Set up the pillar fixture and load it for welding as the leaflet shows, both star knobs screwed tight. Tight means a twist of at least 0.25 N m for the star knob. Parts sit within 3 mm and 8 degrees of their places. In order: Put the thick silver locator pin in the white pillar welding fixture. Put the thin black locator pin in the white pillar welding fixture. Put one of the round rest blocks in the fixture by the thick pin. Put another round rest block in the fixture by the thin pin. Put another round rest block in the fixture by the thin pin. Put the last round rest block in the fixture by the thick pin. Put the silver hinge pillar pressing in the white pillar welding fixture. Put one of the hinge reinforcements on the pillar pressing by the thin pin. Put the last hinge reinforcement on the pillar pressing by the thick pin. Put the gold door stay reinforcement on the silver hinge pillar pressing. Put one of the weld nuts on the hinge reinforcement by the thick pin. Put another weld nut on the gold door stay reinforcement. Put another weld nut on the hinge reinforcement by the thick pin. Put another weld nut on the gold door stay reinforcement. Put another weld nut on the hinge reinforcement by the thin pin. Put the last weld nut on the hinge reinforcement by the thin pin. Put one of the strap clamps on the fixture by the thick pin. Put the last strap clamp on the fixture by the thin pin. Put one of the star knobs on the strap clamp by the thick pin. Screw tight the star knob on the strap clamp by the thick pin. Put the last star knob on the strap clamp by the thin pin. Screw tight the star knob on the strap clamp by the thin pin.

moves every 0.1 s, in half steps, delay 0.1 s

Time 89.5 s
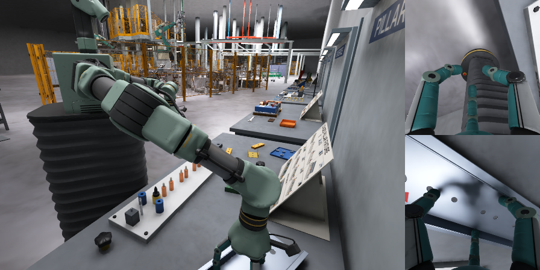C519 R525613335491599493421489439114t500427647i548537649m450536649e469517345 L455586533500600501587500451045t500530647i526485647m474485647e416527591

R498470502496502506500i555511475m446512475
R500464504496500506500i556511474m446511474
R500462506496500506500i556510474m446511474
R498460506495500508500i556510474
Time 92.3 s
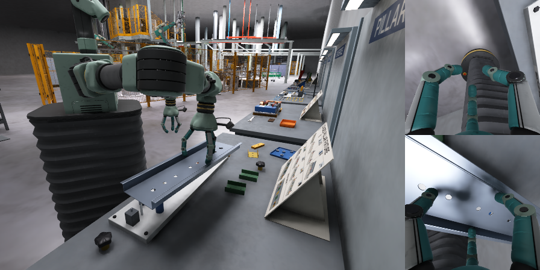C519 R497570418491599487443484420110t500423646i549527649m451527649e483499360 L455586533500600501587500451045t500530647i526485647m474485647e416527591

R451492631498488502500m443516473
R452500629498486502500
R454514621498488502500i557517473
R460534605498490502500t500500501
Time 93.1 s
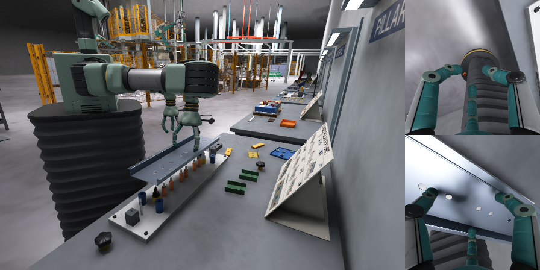C519 R486579450492599486452484414110t500423647i549527649m451527649e498507390 L455586533500600500587500451045t500530647i526485647m474485647e416527591

R496510502
Ri556517473
R498494500
Rt500499499
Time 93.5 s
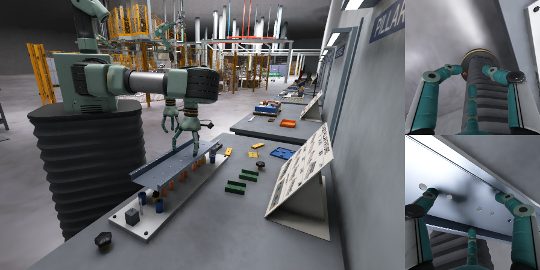C519 R485583450492599486452484414110t500424647i549528649m451528649e498509391 L455586533500600501587500451045t500530647i526485647m474485647e416527591

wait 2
Rt500499500m444517474
Ri556518473
hold
Rt500501500
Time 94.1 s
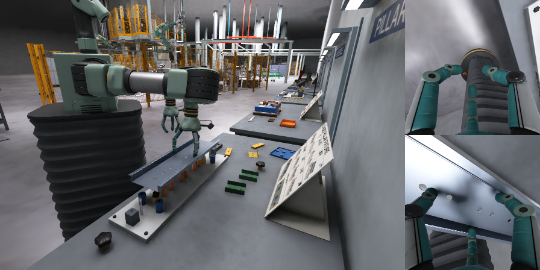C519 R485583450492599486452484414111t500423646i549528649m450528649e498509391 L455586533500600501587500451045t500530647i526485647m474485647e416527591

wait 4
Rt500501501
hold
hold
R498504498
R498518496
R498526496i556516473
R498518496496498504500
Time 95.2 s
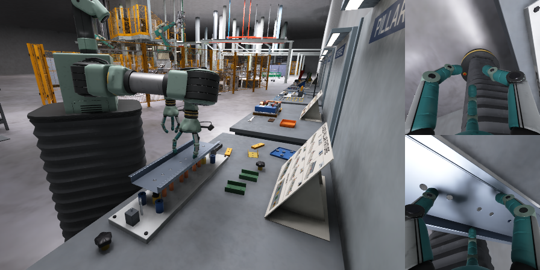C519 R485587450492599486452484414111t500424647i549529649m450529649e498511390 L455586533500600500587500451045t500530647i526485647m474485647e416527591

R498506498
hold
R496492500496500502500t500500499i556516474
hold
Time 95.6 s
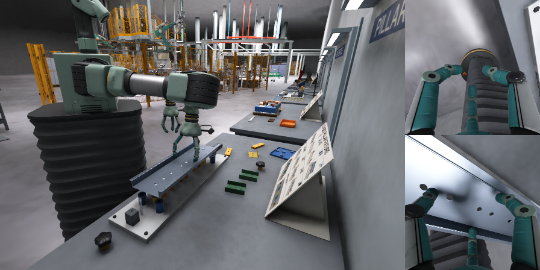C519 R486589449491599486453483414111t500424646i549529649m450529649e498512391 L455586533500600500587500451045t500530647i526485647m474485647e416527591

hold
Rt500500501
hold
Rt500501501
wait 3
Rt500500499
Ri557516474
Rt500499500
hold
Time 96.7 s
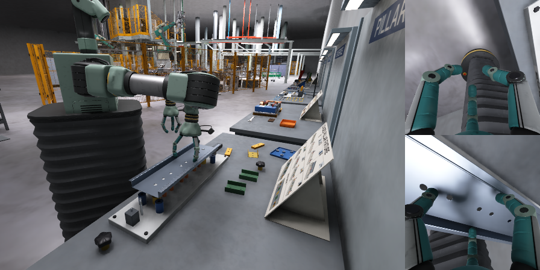C519 R486589449491599486453483414111t500423646i549529650m451529649e498512391 L455586533500600500587500451045t500530647i526485647m474485647e416527591

Rt500500501i556515473
R498494502
R498500502
R498504502
R498504502
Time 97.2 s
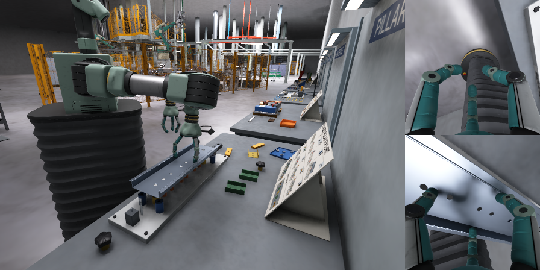C519 R486590450491599486453483414111t500423647i549529650m451529649e498513391 L455586533500600500587500451045t500530647i526485647m474485647e416527591

R498504502t500500499
R498504502
R496504500t500499499
R496504500
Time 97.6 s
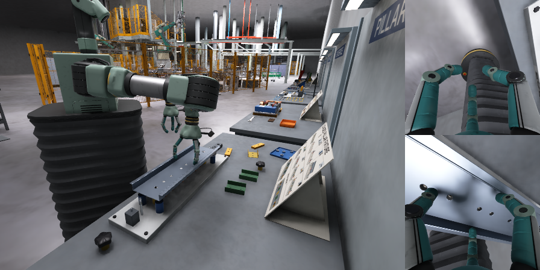C519 R486593450491599486453483414111t500423646i549529650m451529649e498514391 L455586533500600500587500451045t500530647i526485647m474485647e416527591

R496504500
R498504500i557515473
R498504500t500500501
R498504500t500501501m444515473
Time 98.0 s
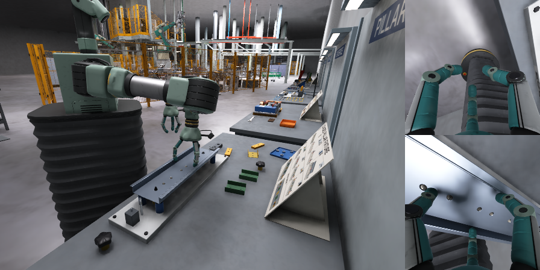C519 R486595450491599486452483414112t500423646i549529650m451529649e498516392 L455586533500600500587500451045t500530647i526485647m474485647e416527591

R498504502
R496504502
R496504502
R496504500
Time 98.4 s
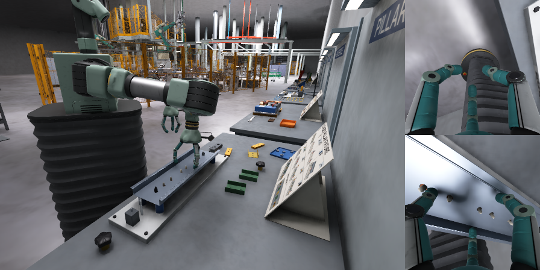C519 R486597450491599486452483414111t500423647i549529650m451529649e498517392 L455586533500600500587500451045t500530647i526485647m474485647e416527591

R498504500
R498506500
R498510498
R498514498
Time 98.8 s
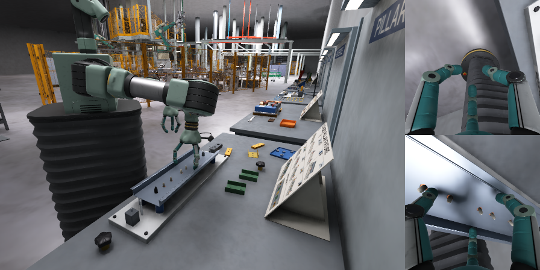C519 R486598450492599485452483414111t500424647i549529649m451529649e498518392 L454586533500600500587500451045t500530647i526485647m474485647e416527591

Rt500499500
R500498500500500502500
R498498498498500502500
hold
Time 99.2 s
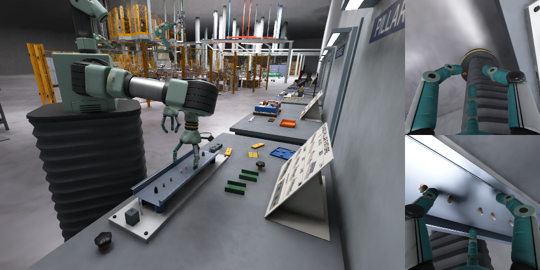C519 R486598450492599486452484414112t500423647i549530649m451530649e498518392 L454587533500600500587500451045t500530647i526485647m474485647e416527591

Ri557513473m443513474
hold
Rt500499499m443513473
hold
hold
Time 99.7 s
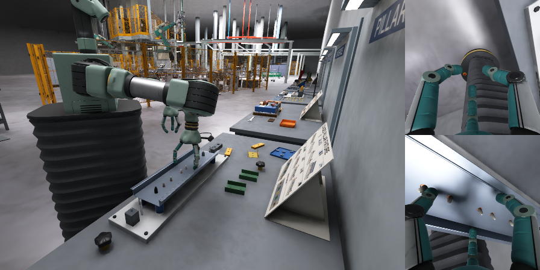C519 R486598450492599485452483414112t500423646i549529649m451530649e498518392 L454586533500600500587500451045t500530647i526485647m474485647e416527591

hold
Ri558513473
hold
Rm443513473
Rt500500501
Rt500501501m443512473
Ri558512472
hold
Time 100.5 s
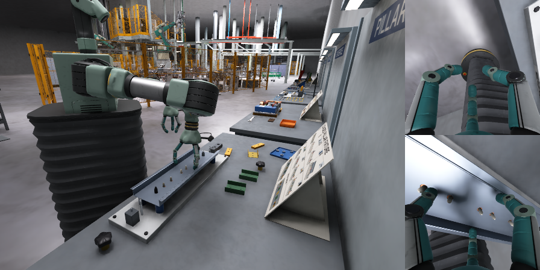C519 R486598450492599485452483414112t500422646i549529649m451529649e498518392 L454586533500600500587500451045t500530647i526485647m474485647e416527591

hold
hold
Rm442512473
Rt500501500
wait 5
Ri559512473
R498498500498500504500t500512501i526502492m475502492
Rt500519501i510501497m491501497
Rt500516501i505501498m496501498
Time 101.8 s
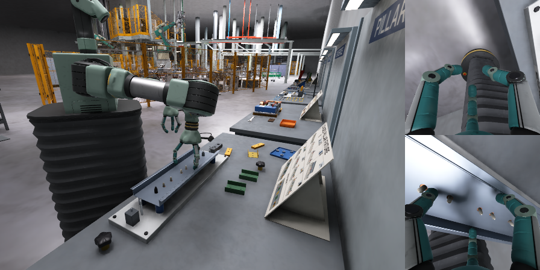C519 R486598450491599486452483414107t500430646i549529648m451529648e498518392 L454586533500600500587500451045t500530647i526485647m474485647e416527591

Rt500510500i502500499m498500499
R498494500t500504500i501500499m499500499
R496480498t500502500i502500499
R496464498t500509500i488493499m512493499
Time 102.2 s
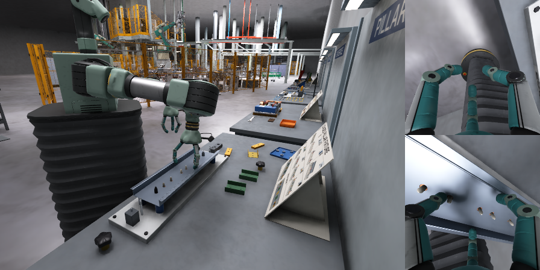C519 R486597450490598485453482414100t500440647i549529647m451529647e498517393 L454586533500600500587500451045t500530647i526485647m474485647e416527591

R498450498t500502500i501500500m499500500
R498450498
R498464500
hold
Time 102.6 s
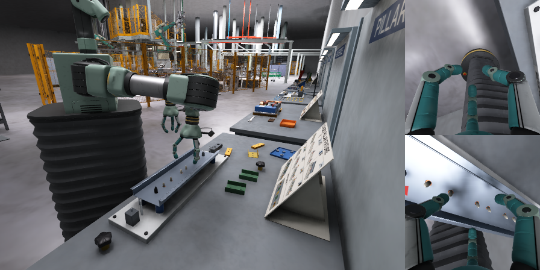C519 R485589450490598484453482414099t500442647i549528647m450529647e498513392 L454586533500600500587500451045t500530647i526485647m474485647e416527591

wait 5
R498498498
hold
hold
R511482491t500504500i496498500m505498500
R528470480502498498500t500511500i490494500m511494500
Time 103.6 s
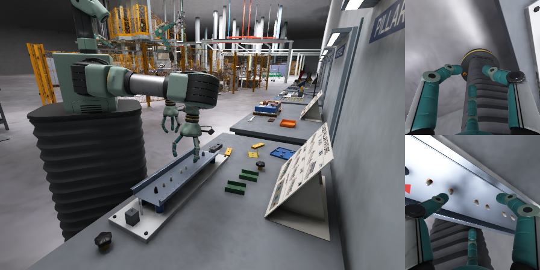C519 R486589450490598484453482414099t500442647i550529647m450529647e498512392 L454586533500600500587500451045t500530647i526485647m474485647e416527591

R563468459506494496500t500511500i490494500
R593482441510490495500t500508500i490494500m510494500
R618498425512486495500t500508500i490494500m510494500
R631506420515486493500t500511500i489494500m510494500
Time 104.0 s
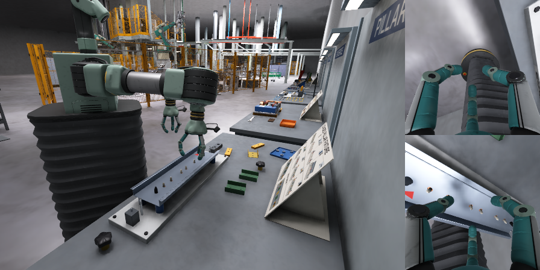C519 R496585444492599488455485412073t500454647i538522647m462522647e495508381 L454586533500600500587500451045t500530647i526485647m474485647e416527591

R633510416513486493500t500512500i489494500m510494500
R633512418513486491500t500512500i489494500m510494500
R629522422513486491500t500510500i497498500
R616538427511486491500t500507498i491495497m509495497
